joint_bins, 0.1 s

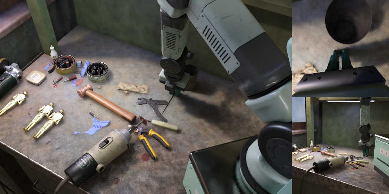R joints -22 59 -14 112 -36 3 -85, 457 7 15, 19 -19 -97, -70 -72 0, 14. Camera -171 320 802, 61 -19 -77, -28 -96 2

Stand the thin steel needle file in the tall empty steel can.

128 128 128 128 128 127 128 0
